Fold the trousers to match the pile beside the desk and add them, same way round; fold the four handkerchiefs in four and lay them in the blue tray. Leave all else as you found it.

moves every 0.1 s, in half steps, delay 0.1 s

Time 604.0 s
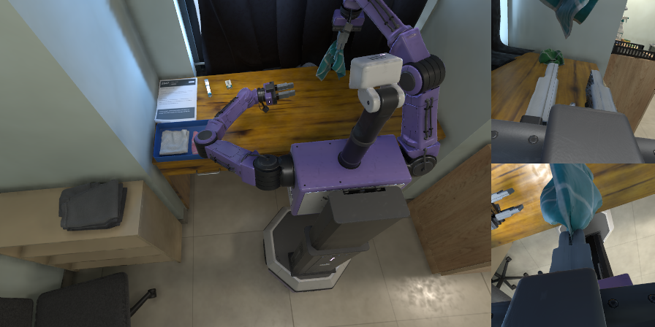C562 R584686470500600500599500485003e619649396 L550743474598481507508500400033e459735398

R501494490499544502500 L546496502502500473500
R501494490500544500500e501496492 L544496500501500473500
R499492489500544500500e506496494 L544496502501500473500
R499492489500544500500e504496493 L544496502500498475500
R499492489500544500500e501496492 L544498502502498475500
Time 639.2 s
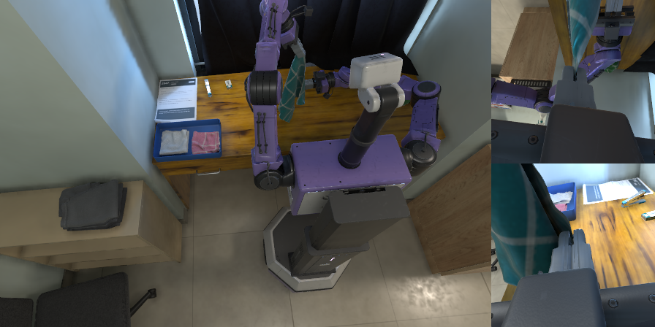C562 R551746480401510489489500599003e664713432 L549689466552585491517500599001e511647387

hold
hold
hold
hold
hold
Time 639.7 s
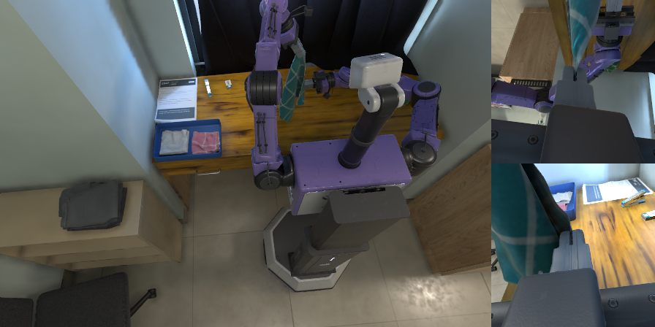C562 R551746480401510489489500599002e665713432 L549689466552585491517500599001e511647387

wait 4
R504494499499500496500 L496502501503514505500
R511490499501500492500 L491504501506528513500
R517488499500502487500 L487506502510538516500
R519488500503502486500 L487508502511540518500
R520488498501500485500 L487506502511542518500
R520486498501500485500 L487506502510542520500
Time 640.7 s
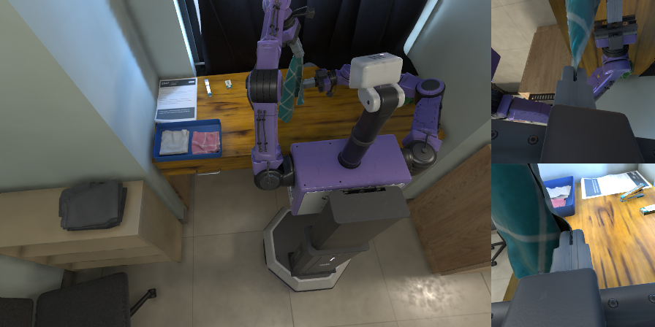C562 R554744480402516490490500599002e666709431 L547690466543589486535498594001e512649391

R519486500501500485500 L486506504510542520500
R519486500503500486500 L486508504510542520500
R519486500503500486500 L486506504511542518500
R519488500503500486500 L486506504509542518500
R517490499501500485500 L486508504510540514500
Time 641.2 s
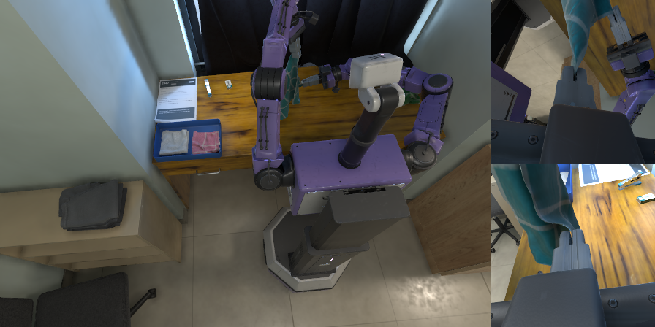C562 R558741480404527490490500599002e668701429 L544692467525595483562498578001e515651395

R517492499501500484500 L485510506511540510500
R515492499501500484500 L485512506511540506500
R515492499501500484500 L485510506511540506500
R515494499501500484500 L486512504511540506500
R516496501501500484500 L488512504511538506500e506494489
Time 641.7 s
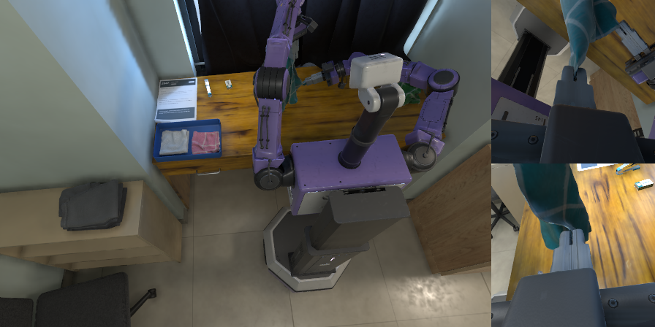C562 R562739480408537491490500600002e669694427 L541694468512598485583499556001e516652395

R516494501501500484500 L488512504511538504500e504494489
R516494501501500484500 L487510506511538504500
R517492499501500484500 L487512506511540504500
R517494499502500482500 L487510506513540506500
R517494499502500482500 L487512506513540506500
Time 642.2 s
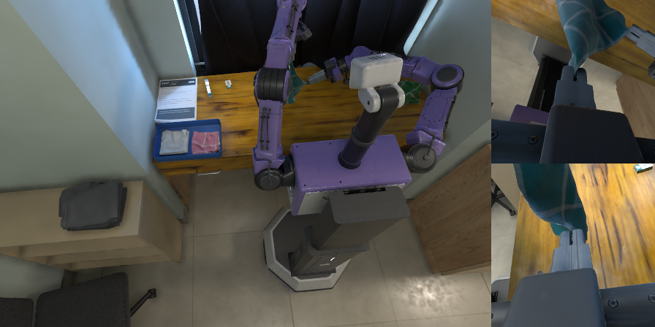C562 R565738480413548491490500600002e668687425 L539696469505599490595498531001e517651393

R516494501501500484500 L487510506511538506500
R515492501501500484500 L487512506509538503500
R515490501502500482500 L487514506506538500500
R515490501503500480500 L487516506507540498500
R515490501503500480500 L486516504505540497500
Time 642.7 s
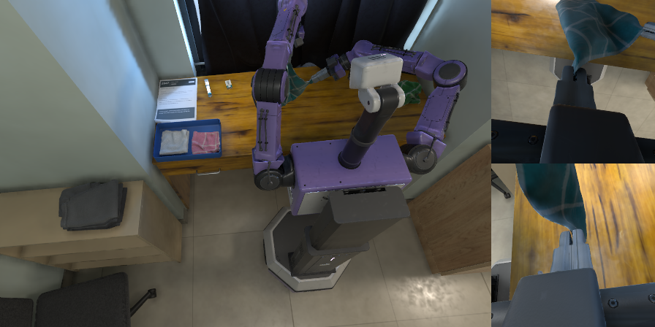C562 R569737480420559492491500600002e666681423 L536699471500600497600500502001e514649391

R513490500501500479500 L486516504505540497500
R515490501500502481500 L488516504504538499500
R515490501500502481500 L487516506504538499500
R515490501502502482500 L487516506504538499500
R515490499503500480500 L486516504505540497500
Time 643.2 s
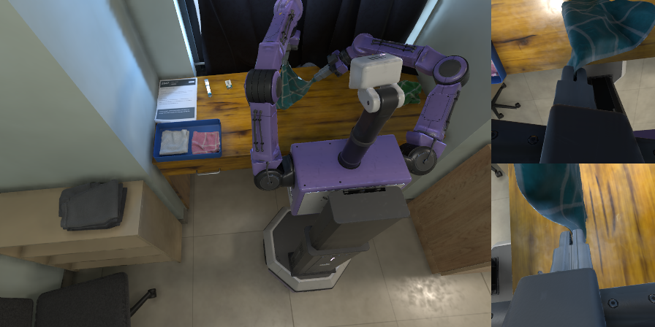C562 R572735480429570493491501600002e662674421 L533703472501600500596499473001e509649391

R515488501503500480500 L488516504505540497500
R515488501503500480500 L486518504505540497500
R515488501501502479500 L487518506504538499500
R515486501501500477500 L487522506504540499500
R515484501502500473500 L485524506504542499500
